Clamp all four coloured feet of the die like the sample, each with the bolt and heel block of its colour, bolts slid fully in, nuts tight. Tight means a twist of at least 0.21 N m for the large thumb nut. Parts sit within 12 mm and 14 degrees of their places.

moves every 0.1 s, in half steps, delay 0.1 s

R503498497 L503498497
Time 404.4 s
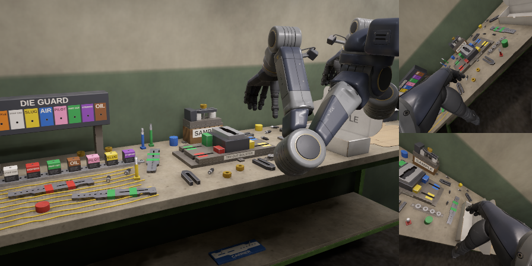C515 R630549602500600500473500596096t515488623i521606624m504606625r487607622l472604602e639550522 L553557517500600500527500404096t515512623i521394624m504394625r487393622l472396602e560566444

hold
Li501500500r500511501l500502501
Li502500500m501500500r500542494l502524507
R503500500 Li502500500m502500500r502563467l506554496
Lr503549448l507560468
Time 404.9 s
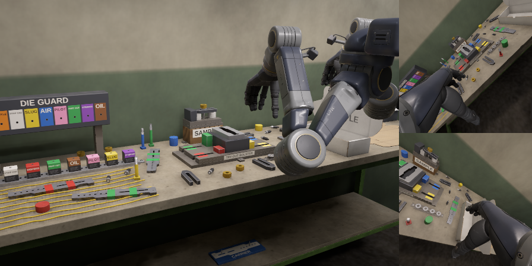C515 R630549602500600500473500596096t515488623i521606624m504606625r487607622l472604602e639550522 L553557517500600500527500404096t515512623i523395624m505394625r487424619l473412608e560566444

Lr502522458l505537455
Ll501510466
Lr500500496l500500486
Lr500500498l500498495
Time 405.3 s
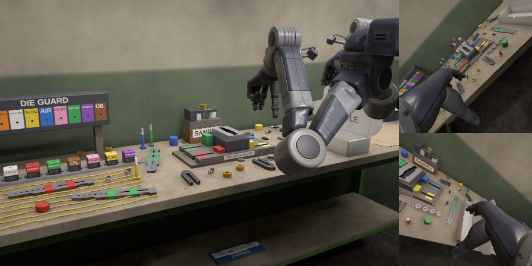C515 R630549603500600500473500596096t515488623i521606624m504606625r487607622l472604602e639550522 L553557517500600500527500404096t515512623i523394624m506394625r490461571l478462564e560566444

Lr500500498l501500498
Ri501500500r500489501l500498501 Lr500500498l501500498
Ri502500500m501500500r500458494l502476507 Lr500500498l500500498
Ri502500500m502500500r502437467l506446496 Lr500500498
Rm502500500r503451448l507440468
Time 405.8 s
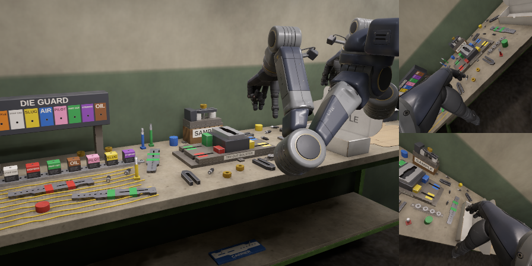C515 R630549603500600500473500596096t515488623i522605624m504606625r487589622l472597606e639550522 L553557517500600500527500404096t515512623i523394624m506394625r490461568l479461560e560566444

Rl505463455 Lr500499499
Rl501490466 Lr500499499
Rl500500486
Rr500500495l500501494
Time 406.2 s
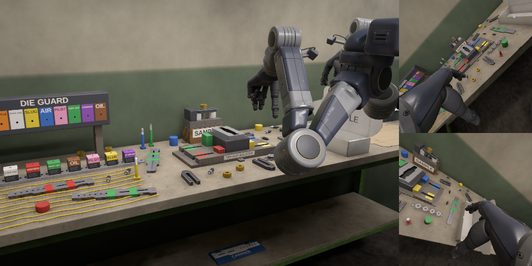C515 R630549603500600500473500596096t515488623i523606624m506606625r490540571l479538566e639550522 L553557517500600500527500404096t515512623i523394624m506394625r490460567l478461559e560566444

R504494499 L503494500
R504482499r500500498e500484500 L503482500e500484500
R503468497r500500499e501468499 L504468499e503470500
R503454497e500456500 L503456497e500458500
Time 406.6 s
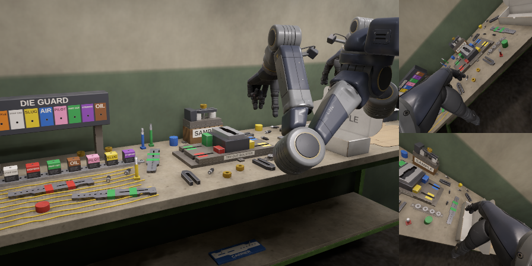C515 R630548603500600500473500596096t515488623i523606624m506606625r490540567l479539560e639548522 L553555517500600500527500404096t515512623i523394624m506394625r490460566l478461559e560564444

R503446497e497452503 L503446497e492448500
R504450499e499454504 L503448497e493452501
R503458500e500460500 L503458500e500460500
R501460499e500460500 L503460500e503460500
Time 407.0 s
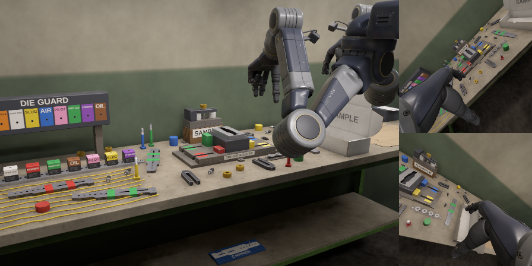C515 R630538602500600500473500596096t515488623i523606624m506606625r490540566l479539560e639538523 L553546517500600500527500404096t515512623i523394624m506394625r490460566l478461559e559553444

R503458497e500458500 L504456499e500460500
R503458497e499460499 L503458497e501460501
R503460497e500460497 L504460499e503462500
R504462499e501460499 L504462499e504464501
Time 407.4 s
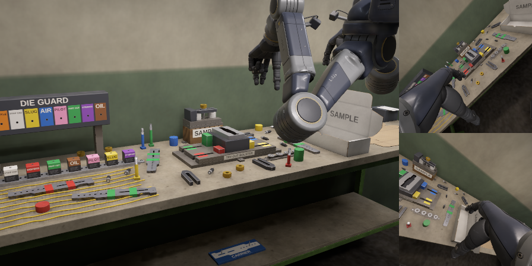C515 R630528602500600500473500596096t515488623i523606624m506606625r490540566l479539560e639529523 L553536517500600500527500404096t515512623i523394624m506394625r490460566l478461559e559545444

R504470499e501466496 L503468497e510472501
R503484500 L503482497
hold
hold
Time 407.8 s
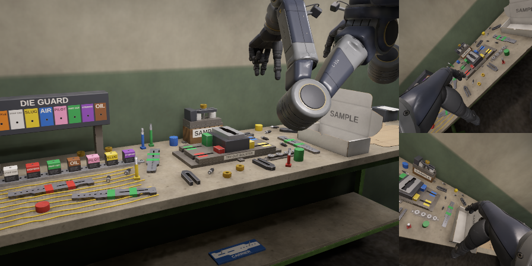C515 R630522603500600500473500596096t515488623i523606624m506606625r490540566l479539560e639522522 L553530517500600500527500404096t515512623i523394624m506394625r490460566l478461559e560538444

R503496497
hold
hold
R504498499
R506494503501500501500
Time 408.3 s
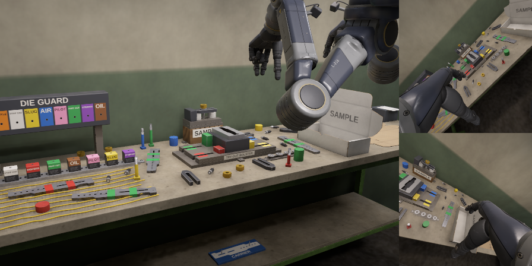C515 R630522602500600500473500596096t515488623i523606624m506606625r490540566l479539560e639523522 L553530517500600500527500404096t515512623i523394624m506394625r490460566l478461559e560538444

R508490509503500503500
R511486514504500504500e504502521
R513482521507500504500e507506530
R517476526510500507500e508508534
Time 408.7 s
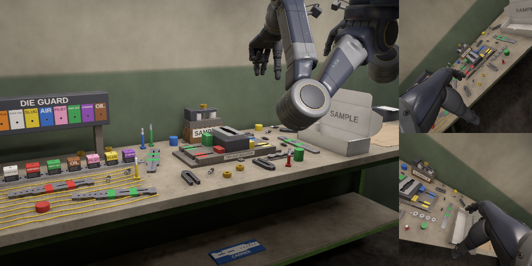C515 R631520604498600502473498596096t515488623i523606624m506606625r490540566l479539560e640522524 L553530517500600500527500404096t515512623i523394624m506394625r490460566l478461559e560538444

R518470530513498507500e511508540
R522466534513498507500e514508545
R527462536516498507500e517508548
R532460538518498507500e521510552
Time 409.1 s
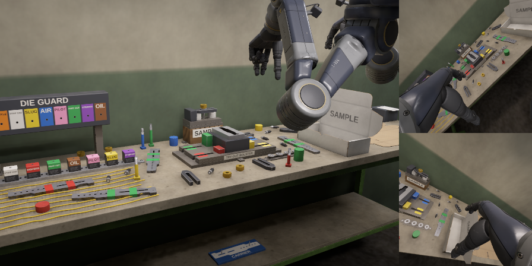C515 R634514612494599510472489595096t515488623i523606624m506606625r490540566l479539560e642524533 L553530517500600500527500404096t515512623i523394624m506394625r490460566l478461559e560538444

R534456540520496506500e528510562
R536454540521494504500e533512565
R541452538523494503500e539514565
R544452536523492500500e546512570
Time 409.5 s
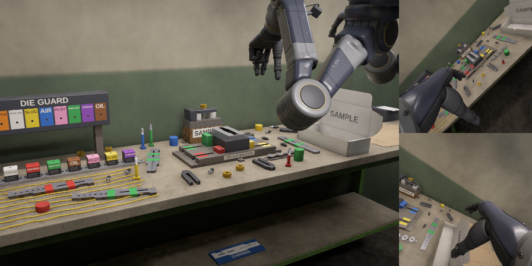C515 R640506620490597522471476593096t515488623i523606624m506606625r490540566l479539560e647526546 L553530517500600500527500404096t515512623i523394624m506394625r490460566l478461559e560538444

R544454533523492497500e555512570
R545458529523490495500e562514568
R546464524523488492500e569514564
R547470522523486489500e577518561
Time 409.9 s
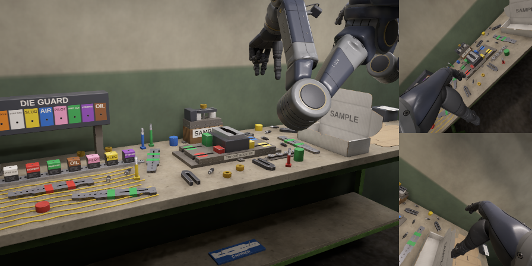C515 R649495630490591539464460584096t515488623i523606624m506606625r490540566l479539560e659529561 L553530517500600500527500404096t515512623i523394624m506394625r490460566l478461559e560538444

R545476517521486485500e582512557
R547486513517484480500e587514552
R545498509513482479500e599514546
R547510505510482479500e606514539
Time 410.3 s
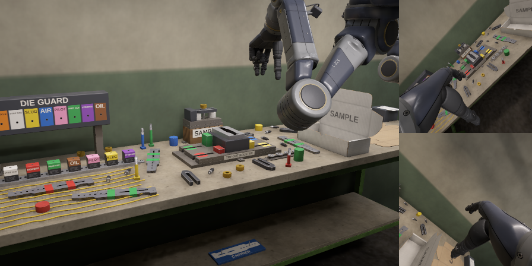C515 R659490634495585552450453573096t515488623i523606624m506606625r490540566l479539560e677532574 L553530517500600500527500404096t515512623i523394624m506394625r490460566l478461559e560539444

R549520502506484477500e607514529
R557526500503490480500e606512519
R565530500497496486500e609510511
R574534501493502490500e612510502
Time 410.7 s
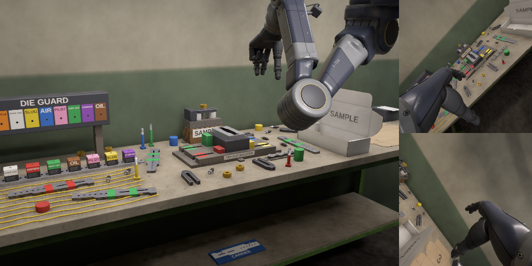C515 R670494636504582557435459564096t515488623i523606624m506606625r490540566l479539560e700535580 L553530517500600500527500404096t515512623i523394624m506394625r490460566l478461559e560539444

R579538498493504493500e609508491
R579542495490506496500e605510481
R579546489486508497500e601508474
R579548486484510498500e596506467 L501500499
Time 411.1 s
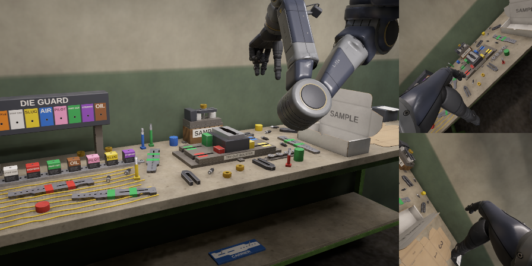C515 R684501636510584553434466567096t515488623i523606624m506606625r490540566l479539560e723537579 L553530517500600500527500404096t515512623i523394624m506394625r490460566l478461559e560539444

R578548482486512500500e594506458
R578548479484514501500e588504453
R574550475484516504500e578504448
R570550471483516506500e571504444
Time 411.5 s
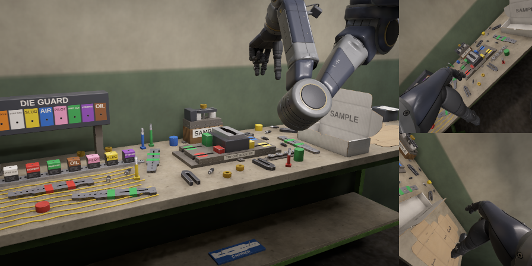C515 R701512633515589542439474575096t515488623i523606624m506606625r490540566l479539560e744539570 L553530517500600500527500404096t515512623i523394624m506394625r490460566l478461559e560539444

R567548468483514506500e564504442
R561546465484514507500e557502441
R554546464483514508500e550502440
R550544462483514508500e543502441
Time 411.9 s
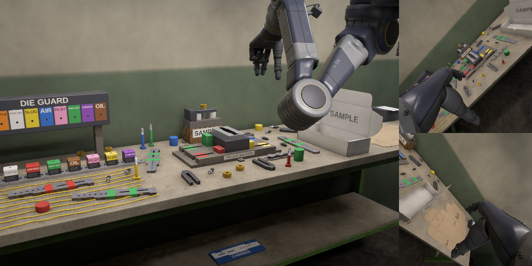C515 R717525625515595528451483585096t515488623i523606624m506606625r490540566l479539560e758540557 L553530517500600500527500404096t515512623i523394624m506394625r490460566l478461559e560539444

R544540462484514510500e537502444
R538538462484512510500e532502446
R533534462484512510500e526500449
R529530463487512510500e522500451
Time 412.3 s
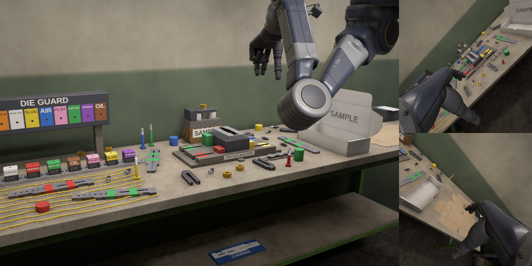C515 R727534617510598515460491591096t515488623i523606624m506606625r490540566l479539560e767541545 L553530517500600500527500404096t515512623i523394624m506394625r490460566l478461559e560539444

R523526466489510508500e517502455
R520524469490508507500e513502462
R516520473491508508500e510502468
R511516477493506507500e509500472
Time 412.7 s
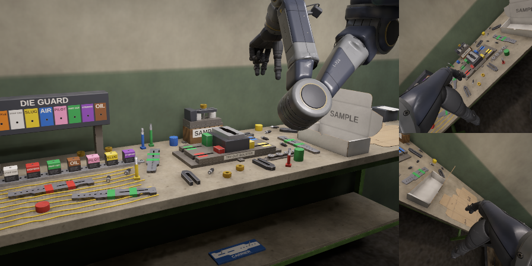C515 R732540610505600505468497595096t515488623i523606624m506606625r490540566l479539560e771541535 L553530517500600500527500404096t515512623i523394624m506394625r490460566l478461559e560539444

R510510482494504506500e506500477
R507508484496504504500e503500483
R504506490
hold
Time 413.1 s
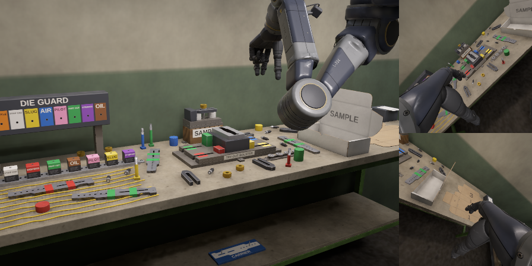C515 R734543606500600501472499596096t515488623i523606624m506606625r490540566l479539560e772542529 L553530517500600500527500404096t515512623i523394624m506394625r490460566l478461559e560539444

hold
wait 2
R501498496
hold
R501498496
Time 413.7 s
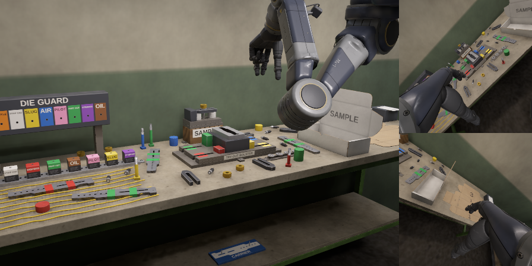C515 R734544605500600500472500596096t515488623i523606624m506606625r490540566l479539560e772542529 L553530517500600500527500404096t515512623i523394624m506394625r490460566l478461559e560539444

hold
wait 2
B502502501
B508506503
B516511506
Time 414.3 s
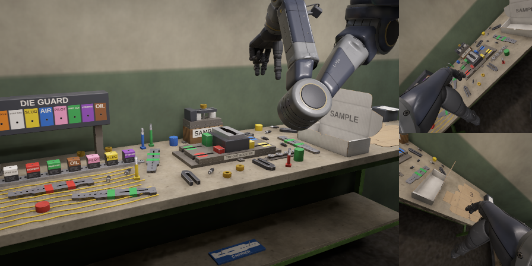C515 R734544605500600500472500596096t515488623i523606624m506606625r490540566l479539560e772542529 L553530517500600500527500404096t515512623i523394624m506394625r490460566l478461559e560539444

B525517510
B532523513
B539528515
B544532517
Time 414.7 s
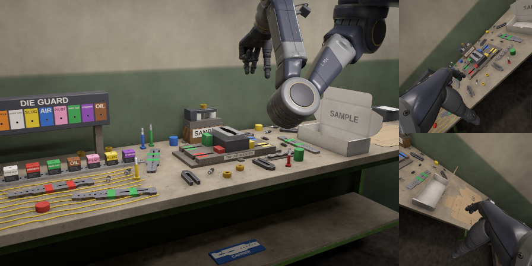C515 R722544614500600501470499595096t515488623i523606624m506606625r490540566l479539560e761542539 L543529521500600500530500405096t515512623i523394624m506394625r490460566l478461559e552539449

R497498500 B548536520
B551538521
B553540522
B554540522
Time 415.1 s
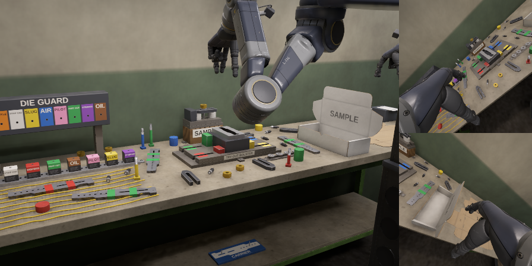C515 R693544633500600500464500593096t515488623i523606624m506606625r490540566l479539560e737542560 L520530530500600500535500406096t515512623i523394624m506394625r490460566l478461559e533539458

B554540522
B553539521
B551537521
B547534519
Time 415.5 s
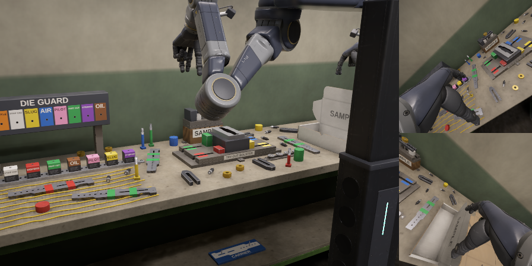C515 R659544652500600500458500591096t515488623i523606624m506606625r490540566l479539560e708542582 L493530538500600500542500409096t515512623i523394624m506394625r490460566l478461559e511539467

B541531517
B535526514
B529521512
B522516509
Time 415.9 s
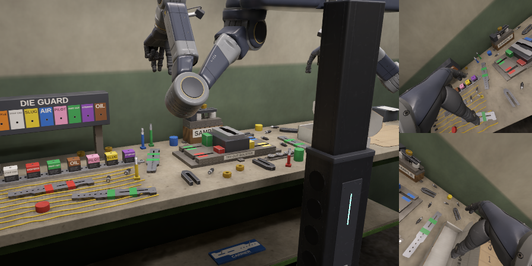C515 R631544665500600500453500588096t515488623i523606624m506606625r490540566l479539560e685542598 L472530543501600500546500411096t515512623i523394624m506394625r490460566l478461559e494539472

B514510506
B506504502
hold
hold
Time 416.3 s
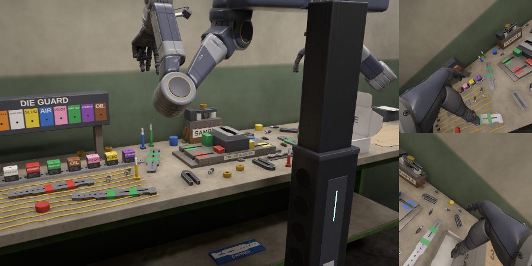C515 R621543670501600500452500588096t515488623i523606624m506606625r490540566l479539560e676542604 L464530544501600500548500412096t515512623i523394624m506394625r490460566l478461559e488539474

hold
hold
hold
hold
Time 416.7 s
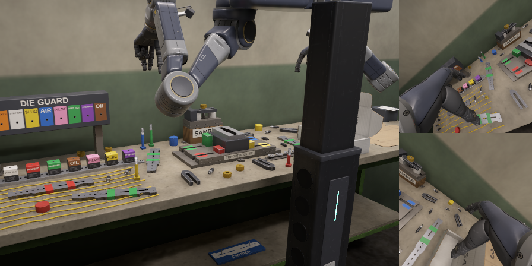C515 R622543669500600500452500588096t515488623i523606624m506606625r490540566l479539560e676542604 L465529544500600500548500412096t515512623i523394624m506394625r490460566l478461559e488539474

hold
hold
hold
E493502
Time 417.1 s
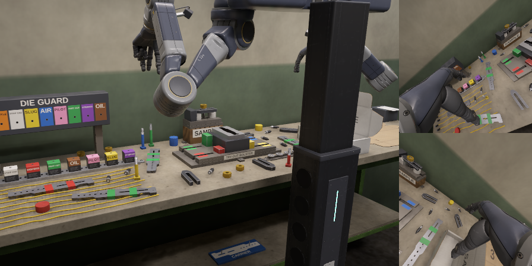C515 R622544670500600500452500588096t515488623i523606624m506606625r490540566l479539560e676542604 L465530544500600500548500412096t515512623i523394624m506394625r490460566l478461559e488539474

E471507
E439515
E412522
E401524
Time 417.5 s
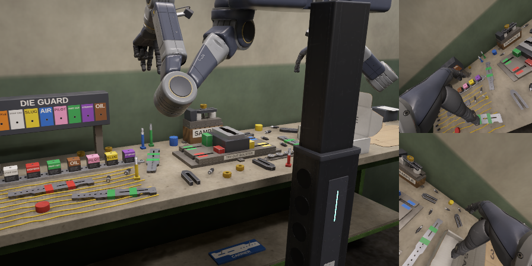C515 R622543670500600500452500588096t515488623i523606624m506606625r490540566l479539560e676542604 L465530544500600500548500412096t515512623i523394624m506394625r490460566l478461559e488539474

E412521
E441514
hold
hold
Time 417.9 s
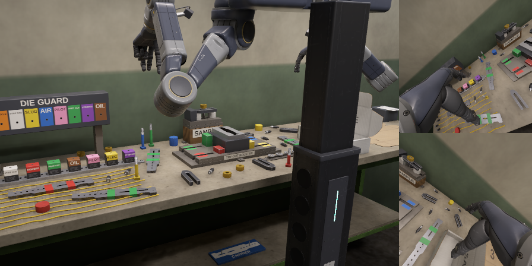C515 R622544670500600500452500588096t515488623i523606624m506606625r490540566l479539560e676542604 L465530544500600500548500412096t515512623i523394624m506394625r490460566l478461559e488539474

hold
hold
hold
hold
R490520515501504503500t500503501i500494501m500497500 L491526504500512500500t500497501i500506501m500503500e519510494
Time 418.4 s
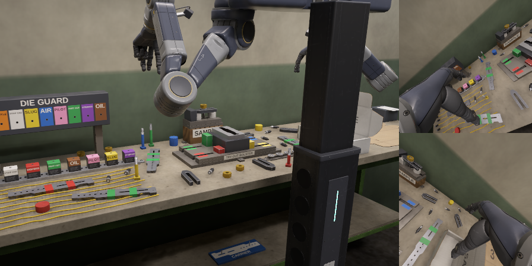C515 R622544670500600500452500588096t515488623i523606624m506606625r490540566l479539560e676542604 L465530544500600500548500412096t515512623i523394624m506394625r490460566l478461559e488539474

R477542535502510505500t500511501i500485501m500488500 L478556511500526500500t500489501i500515501m500512500e532530499
R465560549502514508500t500512501i500486501m500488500 L468580517500536500500t500488501i501514501m500512500
R458570557503516511500t500512500i501489500m500488500 L462594520502542501500t500488500i501511500m500512500
R455576562503516511500t500511500i501489500m500488500 L459600521502544501500t500489500i500511500m500512500
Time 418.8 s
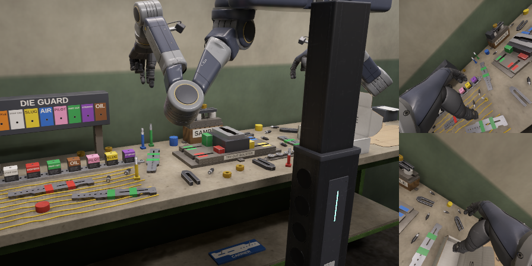C515 R616554678495600501459497591079t515499624i523591626m506595625r490540566l479539560e672546605 L460543547501600500529499404078t515501624i524409626m506405625r490460566l478461559e493544476

R455578562503518511500t500513500i500491500m500488500 L460600519501544503500t500487500i500511500m500512500e511536531
R456576560506518510500t500506500i500496500m500495500 L464598517501544503500t500487500i500511500m500512500e502528530
R458576561506518510500t500504500i500498500m500495500 L466598516501542503500t500489500i500512500m500512500e495520527
R458576561506518510500i500498500m500498500 L470602513501534503500t500490500i500511500m500512500e499516522
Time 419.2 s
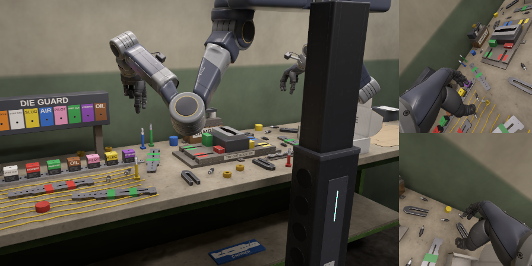C515 R606570692488599504471492595057t515511624i524581626m506583625r490540566l479539560e662554607 L451565552501600500496500400049t515486624i524423626m506420625r490460566l478461559e496553482

R458576561506516510500t500509499i499494499m500495499r500501498l500500498 L478604511500526500500t500491500i500506500m500507500e505518521
R458576561508516511500t500502500i500498500m500498500r500501500l500500499 L488606505500518500500t500492500i500504500m500505500e515524522
R458576561508518511500i500502500m501500500 L495602502501510503500t500497500m500503500
R459576560508518511500m500501500r500500501l500500501 L498584499m500501500
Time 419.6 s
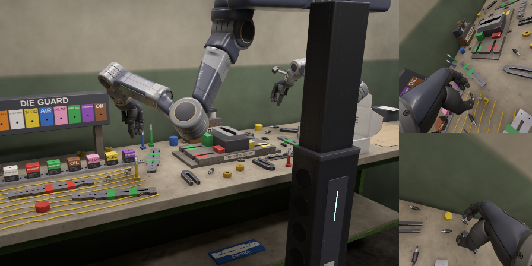C515 R596587706482598510484487598048t515515624i523578625m506579625r490541565l478539559e653558610 L446588554501600500479500402029t515475625i524432626m506431625r490460566l478461559e497557487

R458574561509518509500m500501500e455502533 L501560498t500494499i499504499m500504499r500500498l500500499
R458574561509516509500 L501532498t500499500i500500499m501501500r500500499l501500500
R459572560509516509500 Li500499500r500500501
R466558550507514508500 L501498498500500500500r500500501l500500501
